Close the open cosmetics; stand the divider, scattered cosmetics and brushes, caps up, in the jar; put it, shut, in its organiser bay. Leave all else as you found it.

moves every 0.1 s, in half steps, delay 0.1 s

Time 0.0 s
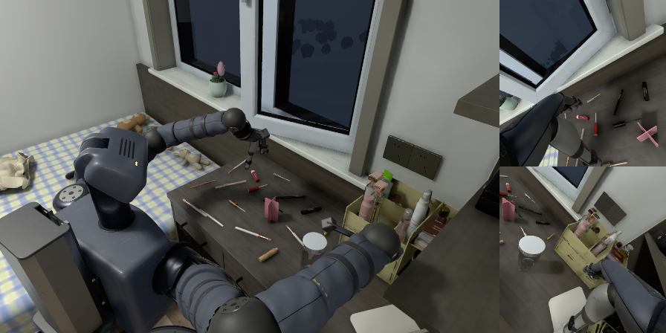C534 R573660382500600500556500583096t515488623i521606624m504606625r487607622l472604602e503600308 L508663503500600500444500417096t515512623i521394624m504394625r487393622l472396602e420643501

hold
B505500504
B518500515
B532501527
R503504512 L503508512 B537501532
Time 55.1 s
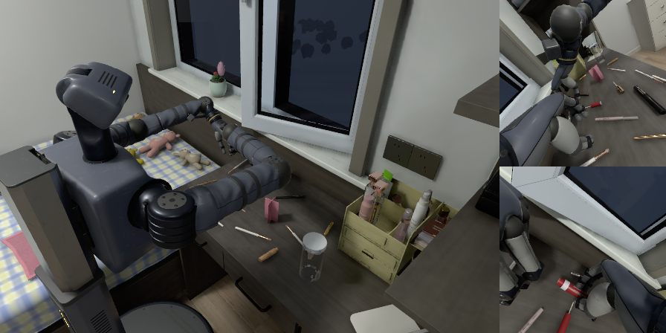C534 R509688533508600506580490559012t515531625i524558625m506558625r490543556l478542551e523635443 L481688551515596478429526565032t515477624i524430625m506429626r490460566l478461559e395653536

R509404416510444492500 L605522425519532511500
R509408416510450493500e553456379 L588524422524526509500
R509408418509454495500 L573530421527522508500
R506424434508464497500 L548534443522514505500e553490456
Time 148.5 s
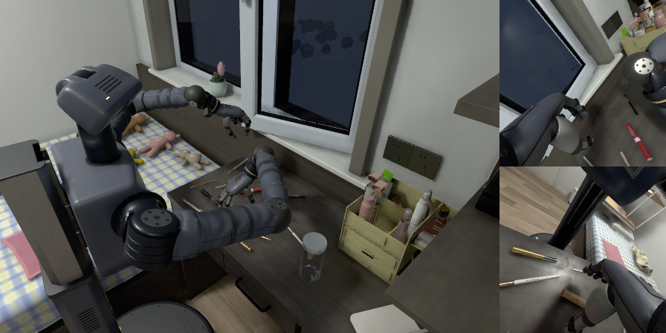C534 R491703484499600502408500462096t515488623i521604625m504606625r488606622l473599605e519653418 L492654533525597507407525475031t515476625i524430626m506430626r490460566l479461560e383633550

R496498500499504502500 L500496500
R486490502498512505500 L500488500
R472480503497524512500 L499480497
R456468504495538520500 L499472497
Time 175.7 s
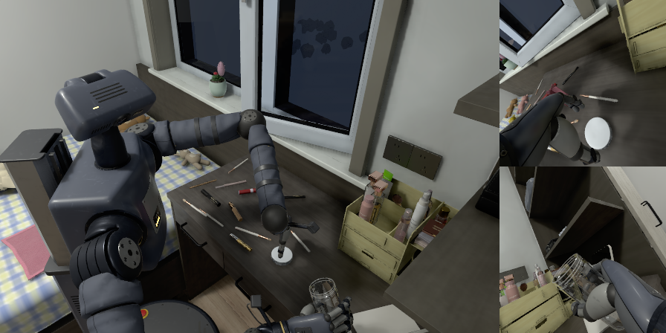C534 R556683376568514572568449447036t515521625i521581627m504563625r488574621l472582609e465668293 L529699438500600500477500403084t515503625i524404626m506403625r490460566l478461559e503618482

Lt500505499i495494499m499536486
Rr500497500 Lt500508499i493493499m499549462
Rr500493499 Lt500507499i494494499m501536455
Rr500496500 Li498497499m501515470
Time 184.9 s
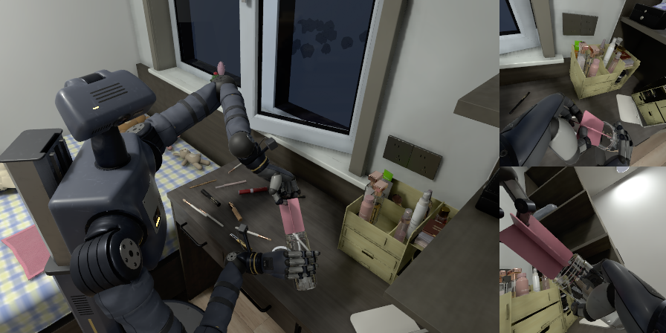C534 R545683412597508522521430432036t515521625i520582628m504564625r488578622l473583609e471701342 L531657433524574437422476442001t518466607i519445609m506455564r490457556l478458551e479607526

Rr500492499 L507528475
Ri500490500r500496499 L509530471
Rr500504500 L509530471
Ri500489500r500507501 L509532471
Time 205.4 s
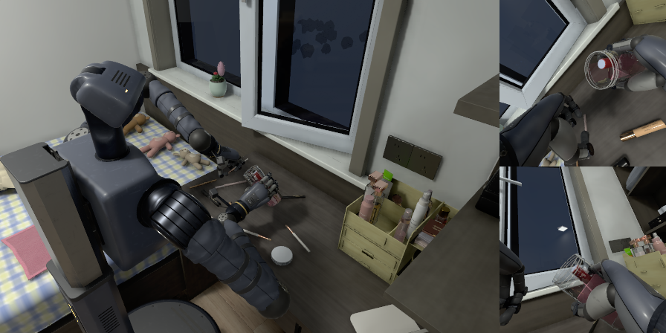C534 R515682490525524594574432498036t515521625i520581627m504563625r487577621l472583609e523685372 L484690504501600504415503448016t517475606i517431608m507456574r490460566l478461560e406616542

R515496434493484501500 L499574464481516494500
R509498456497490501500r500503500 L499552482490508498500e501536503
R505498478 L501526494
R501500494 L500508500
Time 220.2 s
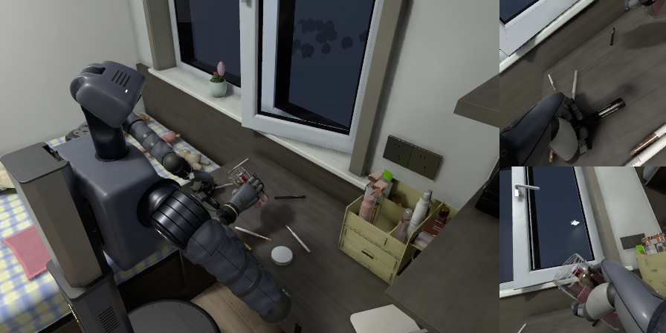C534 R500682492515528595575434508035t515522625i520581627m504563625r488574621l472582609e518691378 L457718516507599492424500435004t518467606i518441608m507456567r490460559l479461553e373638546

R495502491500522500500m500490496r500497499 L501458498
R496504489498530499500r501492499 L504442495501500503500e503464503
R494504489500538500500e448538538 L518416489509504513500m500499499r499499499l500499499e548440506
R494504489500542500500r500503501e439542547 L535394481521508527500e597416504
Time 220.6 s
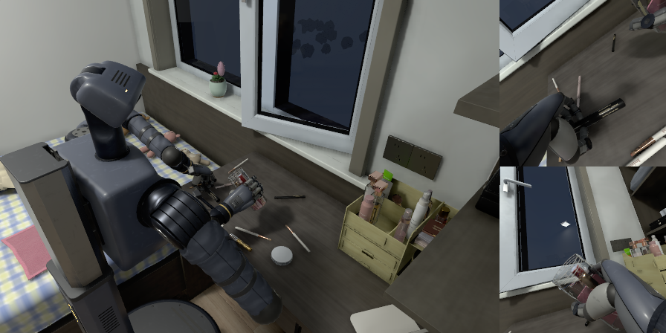C534 R500682490534528590574434493036t515521625i520581627m504563625r488574621l472582609e508698384 L458706515505600493424499435004t518467606i518441608m507456564r491459557l479460551e376630547

R495506487499544502500m501489496r499507501e435540547 L544382476534514537500e632396490
R497504488500544500500m501490496r499505500e432532544 L547376475543516541500r500499499l500499500e642384468
R494504489500538500500r500500499e428528533 L545372479549518538500e628386450
R493502490500532500500r501492499e431524521 L541374481550518529500e602394439
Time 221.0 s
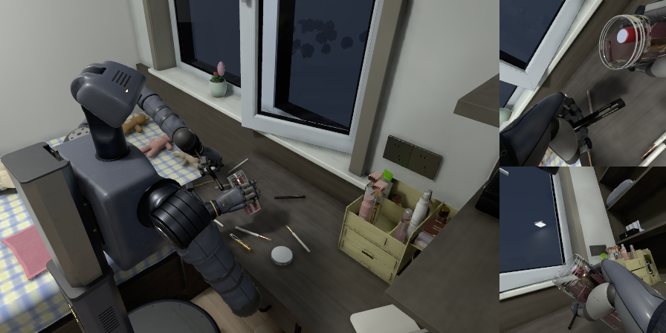C534 R500684487558528577569434472036t515521625i520581627m504563625r487579622l472582609e497704391 L465684512483597516419495441004t518467606i518441608m507455563r490458556l478459551e397612544

R495502491500524500500e451514517 L538378484550518516500e573404436
R499502493500516500500r500501501 L535394485548520504500e549420441
R499502497500508500500t500532492i500490500m500489496r499508501 L532438477534516498500
Rm500490496r499505500 L528480473520510496500
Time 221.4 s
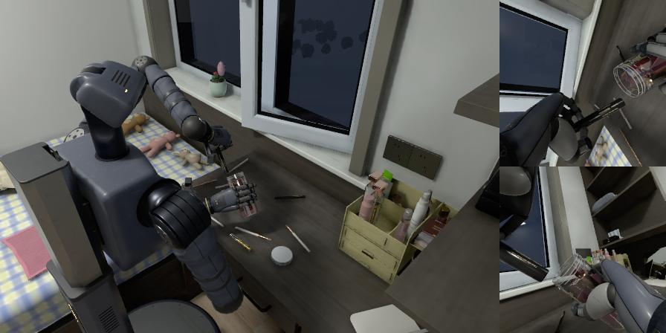C534 R500684484571528564563434459036t515521625i520581627m505563625r488574621l472583609e486708395 L473657510475581554412504453004t518467606i518441608m507455563r490457556l478458551e414591531

L516500483509506495500
Rr501492499
hold
Rt499531493r500499500
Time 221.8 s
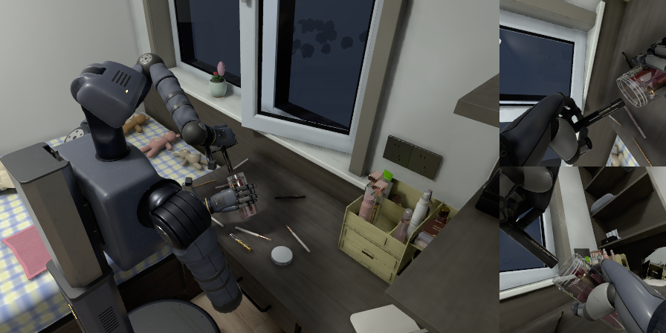C534 R500684484572528563562434458035t515522625i520581627m504563625r488575621l472582609e486708396 L477654506480576562410511458004t518467606i518441608m507455563r490457556l478458551e420589526

Rm500489496r499507501
hold
Rm501490496r500503500l500493501
R500498500r501492499
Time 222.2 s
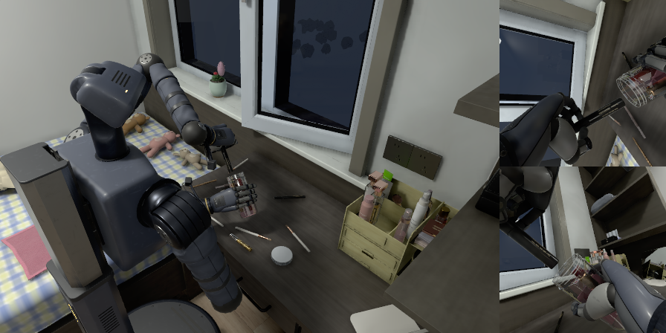C534 R500684484572528564562434458036t515521625i520581627m504563625r487579622l472582609e486708396 L477654506480576562410511458004t518467606i518441608m507455563r490457556l478458551e419589526

hold
Rr500498500
Rr499507501l501492501 L501500498502500501500
L503500497506500505500
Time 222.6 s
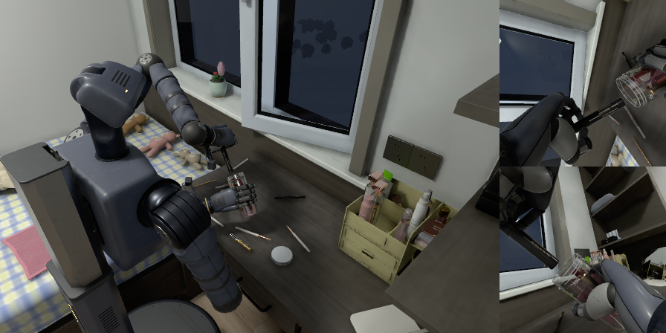C534 R500684484572528564562434458036t515521625i520581627m505563625r488573621l472583609e486708396 L477654506480576562410511458004t518467606i518441608m507455563r490457556l478458551e419589526

Rr500503500l501493501 L505502494509502509500
Rr501494499 L507508490508502506500
Rr501492499 L507510490
Rr500498500 L504512491
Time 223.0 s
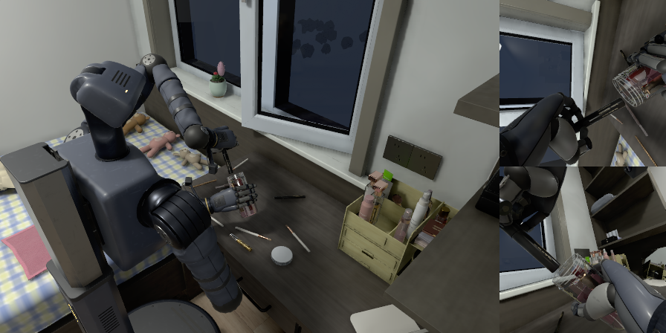C534 R500684484572528563562434458036t515521625i520581627m505563625r488577622l472583609e486708396 L478655505478572566409509459004t518467606i518441608m507455563r490457556l478458551e423589524

Rr499505500 L504514491
L507522485
L510530478
Rr501495499 L513532477
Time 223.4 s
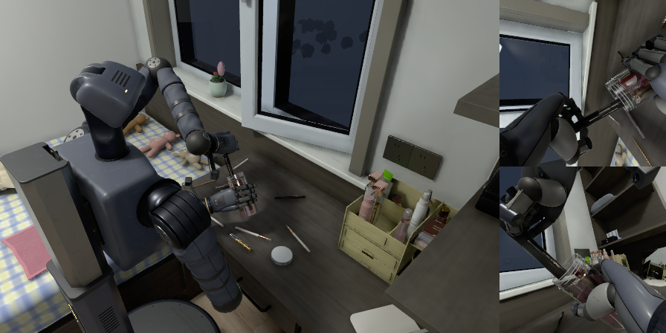C534 R500684484572528564562434458036t515521625i520581627m505563625r487578621l472583609e486708396 L480660502478572566409509459004t518467606i518441608m507455563r490457556l478458551e430592521

Rr501493499 L513532475
Rr500496500 L513532475e535516476
Rt500532492r500506501 L515532476e534520478
L515528476e531538490
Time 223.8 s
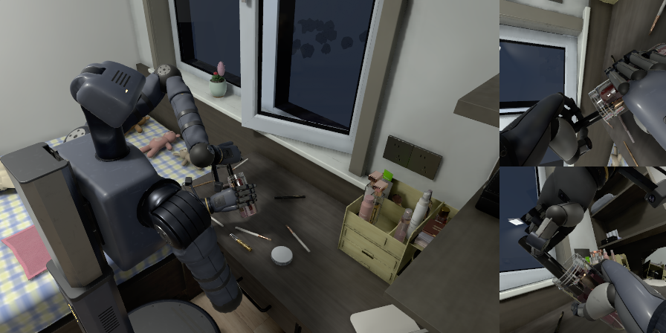C534 R500684484572528563562434458036t515521625i520581627m505563625r488574621l472583609e486708396 L482666498478572566409509459004t518467606i518441608m507455563r490457556l478458551e435595518

Rr500503500 L512526479e525546498
Rr500493499 L507514490e513528500
hold
Rt499531493r500498500
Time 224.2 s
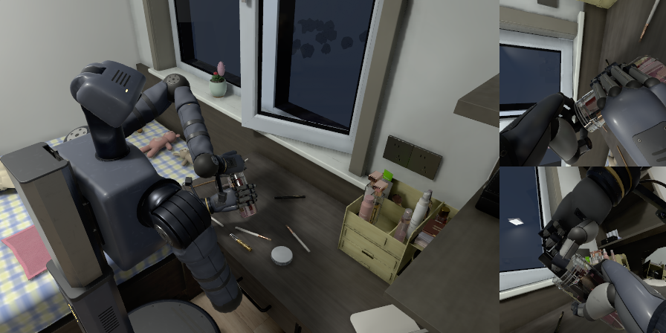C534 R500684484572528564562434458035t515522625i520581627m505563625r488575621l472583609e486708396 L485671494478572566409509459004t518467606i518441608m507455563r490457556l478458551e441603516

Rr500507501
L500500500
Rr500503500
Rr500492499
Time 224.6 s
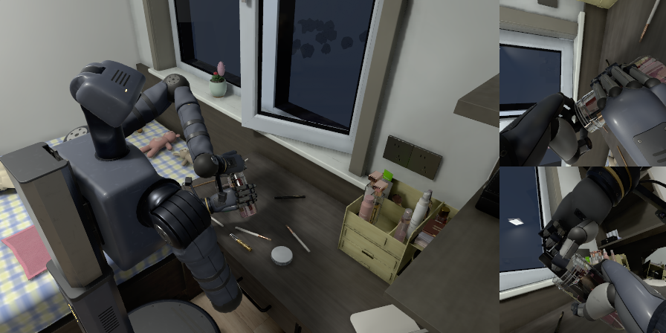C534 R500684484572528564562434458036t515521625i520581627m505563625r488579622l472583609e486708396 L485671494478572566409509459004t518467606i518441608m507455563r490457556l478458551e441603516

hold
Rr500498500
Rr500507501
Lt500494498i501507497
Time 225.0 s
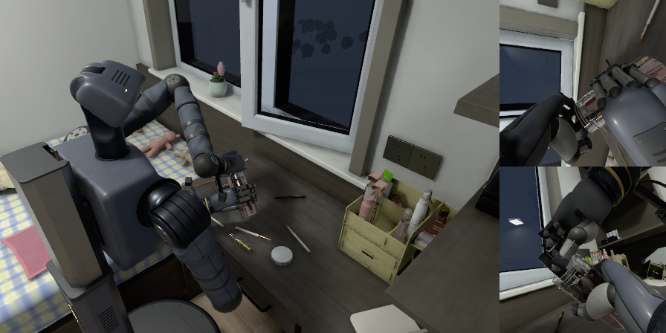C534 R500684484572528564562434458036t515521625i520581627m505563625r488573621l472583609e486708396 L485671494478572566409509459004t518467606i518441608m507455563r490457556l478458551e441603516

Rr500503500 Lt500498499i500502499
Rr500492499 Lt500501500i500499500
Lt500503500i500498500
Rr500499500 Lt500504500i500498499
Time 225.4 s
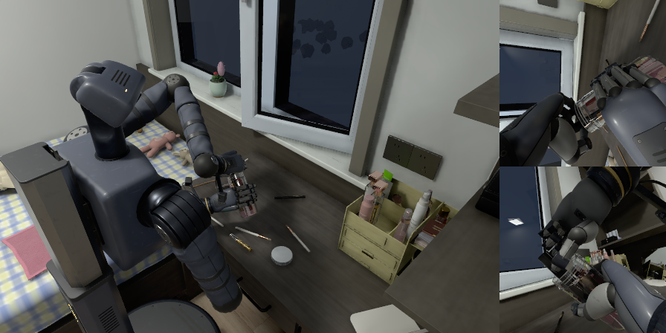C534 R500684484572528564562434458036t515521625i520581627m505563625r488577621l472583609e486708396 L485671494478572566409509459006t518468607i518439609m507455563r490457556l478458551e441603516

Rr500507501 Lt500505501i500496499m500500501r500500501
Lt499504500i499494500m500501505r500503503l500501501
Rr500503500 Lm500500506r500502506l501502505
Rr500493499 Lt500500499m500500506r500501504l501502506
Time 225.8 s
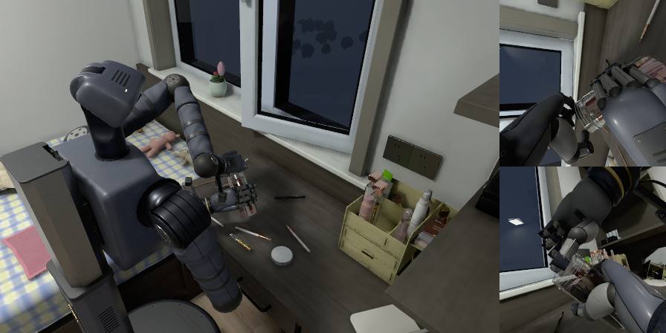C534 R500684484572528564562434458036t515521625i520581627m505563625r488579622l472583609e486708396 L485671494478572566409509459013t518473607i518435608m507455565r490458557l478458551e441603516

Lm499500505r500500503
R505500498500498500500r500498500 L497496501i500501500m499501505r500500505l500501504
R526498496500486500500r500505500 L492486507t500497499i501504498m500501503r500500504
R547496493500470500500 L488478508496498498500t500499500i500501499r500500503e480468504
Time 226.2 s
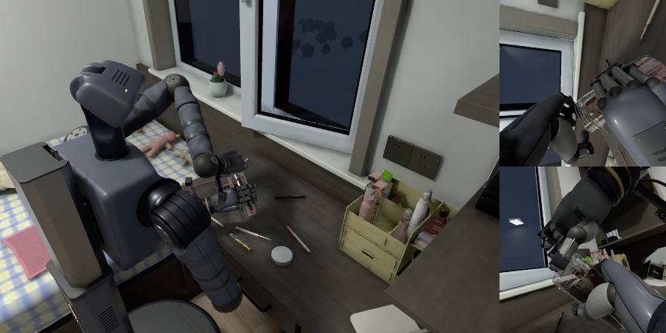C534 R500684484572528564563434459036t515521625i520581627m505563625r488574621l472583609e487708395 L485671494478572566409509459014t517474606i517432608m506456572r490460563l479461557e440603517

R567496489500452500500 L487486481484492493500t500496499i501503498e486468496
R578494487501438498500r500495500 L490504449470488484500t500494498i501506498m500500497r500500497l501499498e499494497
R583492487501432498500r500493499 L497528428459484479500t500491497i501508497e514544508
R580494488500432500500r500497500 L502548422454480475500t500502502i499498502m500500501r500500501l500500501e523588517
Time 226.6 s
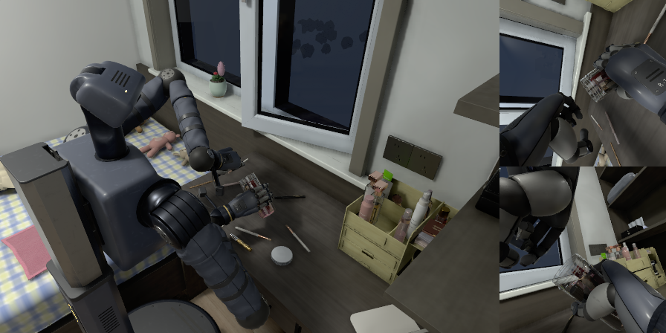C534 R513684483547527584572433481036t515521625i520581627m505563625r488577621l472583609e509698377 L482669489480581556412510454008t518469605i518437606m506457573r490460565l479461559e438598517

R574496492500434500500r500505501 L505562426452480474500r500500502l500500502e522628519
R569496494500440500500r500507501 L507568431454480475500t500506502r500500502e514638513
R562496493498450499500r500504500 L511576437457482474500r500500501l500500501
R553496494498458499500r500496499e524434476 L514578440461484476500e496620500
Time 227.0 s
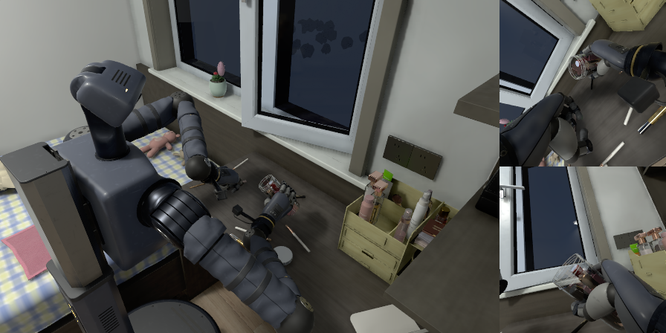C534 R527682482501526596572433517036t515521625i520581627m505563625r488578622l472583609e529670357 L484682471491597522422507438010t517471607i517435608m506457574r490460565l479460559e442623520

R548494496500464500500r500492499 L512574450465486480500e490604498
R544500496500468500500r500495499 L508570464473490483500e488570497
R543500498499474502500r500504501 L506556481485494489500
R538498498499478502500i501490500r500507501 L504540491494498495500
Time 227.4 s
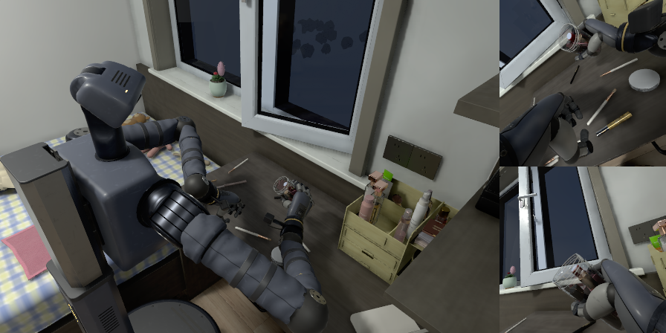C534 R537682481474527593564433538036t515521625i520581627m505563625r488573621l472583609e534659354 L487699459506600496430501429011t517472606i517435608m506457574r490460566l478461560e441644519

R521498497r500504501 L500520496
R505498498500496500500r500497499
Rr500492498 L498500499
Rr500497499 L500500500
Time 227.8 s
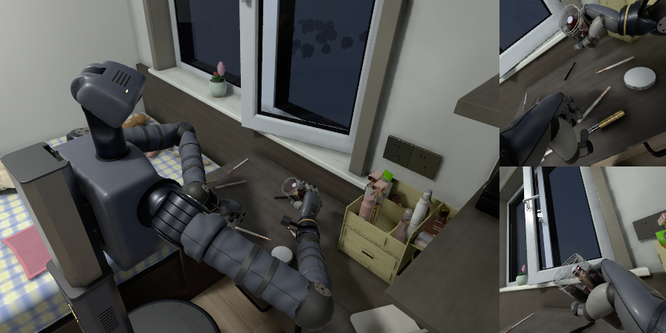C534 R542682480464527589560433544036t515521625i521581627m505563625r488576621l472583609e536656356 L488704458508599493430500428011t517472606i517435608m506457574r490460566l478461560e440648519

Rr500504501
Rt500532492r500507501
Rm500490496r500503501
Rr500495499
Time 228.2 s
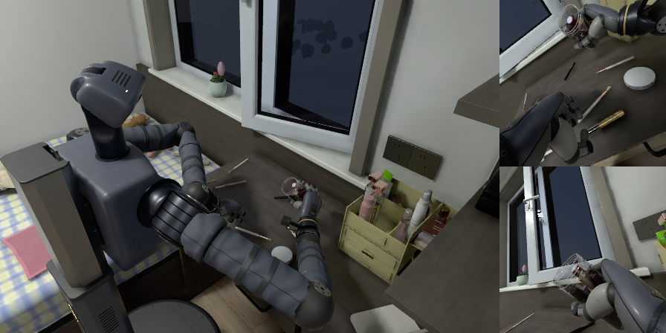C534 R542682480464527589560433544036t515521625i521581627m505563625r487578622l472583609e536656356 L488704458508599493430500428011t517472606i517435608m506457574r490460566l478461560e440648519

Rr500492499
Rr500498500
Rr500505501 L500504500
L500524500e493526497
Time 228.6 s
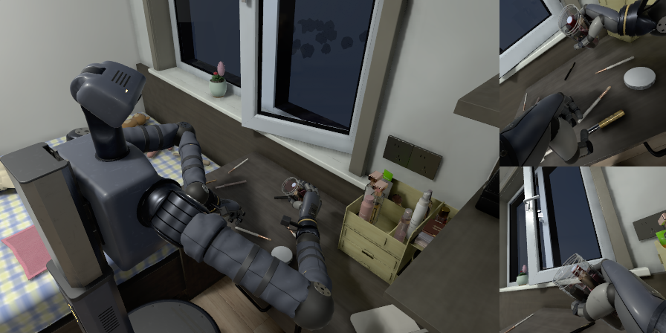C534 R542682480464527589560433544035t515522625i521581627m504563625r487574621l472583609e536656356 L488704458508599493430500428011t517472606i517435608m506457574r490460566l478461560e440648519

L499542497e489542495
Rt499531493r500497499 L499550497e487544494
Rr500494499 L498546499e490534493
L498536499
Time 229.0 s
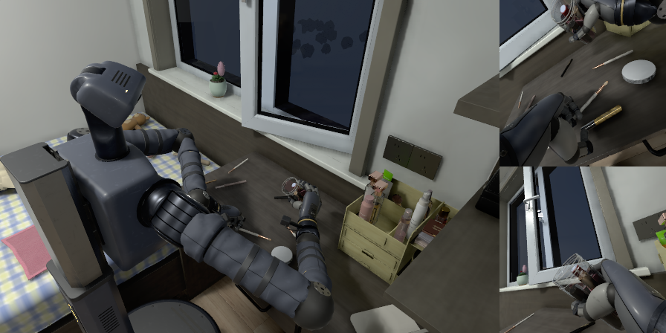C534 R542682480464527589560433544035t515522625i521581627m504563625r487578622l472583609e536656356 L488712457508599493430500428011t517472606i517435608m506457574r490460566l478461560e439655518

Rr500503501 L500524500
L500514500
hold
hold
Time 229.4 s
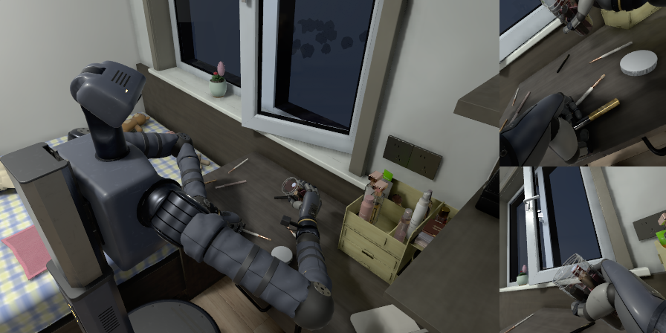C534 R542682480464527589560433544036t515521625i521581627m504563625r487577622l472583609e536656356 L488718457508599493430500428011t517472606i517435608m506457574r490460566l478461560e437658517

Rr500498499 Lt500495500i501505500
hold
Li501505500
Rr500501500 Li500505500
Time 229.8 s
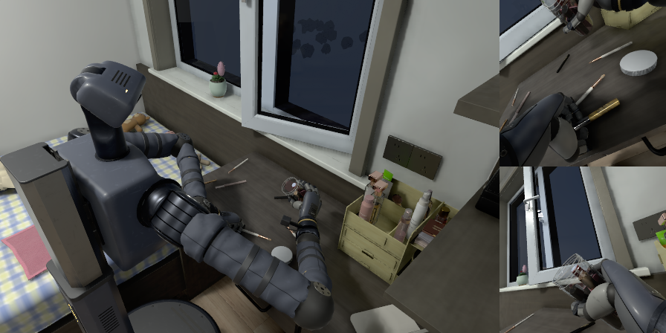C534 R542682480464527589560433544036t515521625i521581627m504563625r487576621l472583609e536656356 L488718457508599493430500428005t517468606i518439608m506457574r490460566l478461560e437658517

Lt500499500i500505500
Lt500502500i500501500
Rr500498500l501493500 Lt500499498i500502498m500500499r500500499l501500499
Lt501495497i501504497m500500497r500500497l501500497
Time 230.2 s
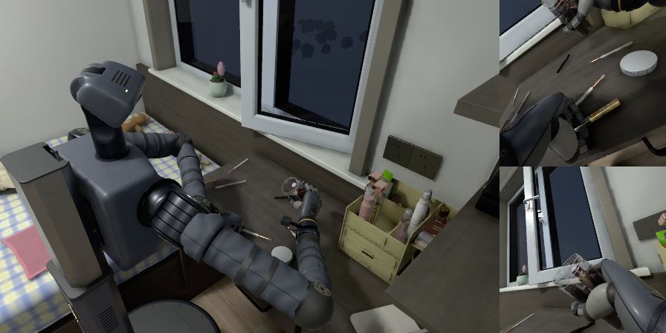C534 R542682480464527589560433544036t515521625i521581627m504563625r487577621l472583609e536656356 L488718457508599493430500428004t517468606i518442608m507457574r490460566l478461560e437658517

Lt501494497i501505497
Rt500532492r500503500 Lt501494498i501506498m500500497r500500497l501500497
Lm500500497r500500497
Lt500494498i501507497m500500497r500500497l500500498
